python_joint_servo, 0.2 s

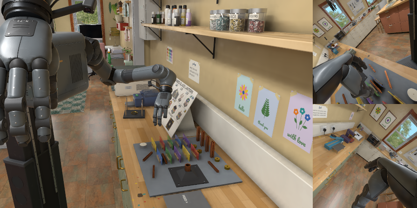R joints 62 114 -44 97 -100 91 -117, 479 -500 530, -1 0 -100, 50 -87 -1, 96, tips 17 -13 122, 29 106 123, 6 107 125, -18 107 121. L joints -13 52 7 124 90 -86 -58, 384 296 195, -3 -4 -100, -16 99 -4, 58, tips 17 -9 124, 27 -84 125, 6 -84 125, -13 -40 67. Torso joints 848. Base. Camera 740 -762 660, -31 89 -32, 94 33 0
right.servo_j([1.084, 1.985, -0.764, 1.698, -1.750, 1.586, -2.047])
right.gripper.move(0.096)
right.move_thumb(0.017, -0.013, 0.122)
right.move_index(0.029, 0.106, 0.123)
right.move_middle(0.006, 0.107, 0.125)
right.move_ring(-0.018, 0.107, 0.121)
left.servo_j([-0.225, 0.902, 0.122, 2.164, 1.564, -1.493, -1.016])
left.gripper.move(0.058)
left.move_thumb(0.017, -0.009, 0.124)
left.move_index(0.027, -0.084, 0.125)
left.move_middle(0.006, -0.084, 0.125)
left.move_ring(-0.013, -0.040, 0.067)
torso.move(0.848)
base.move(0.000, 0.000, 0.000)

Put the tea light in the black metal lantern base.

left.servo_j([-0.363, 0.876, 0.114, 2.150, 1.514, -1.445, -1.188])
left.move_ring(-0.013, -0.040, 0.068)
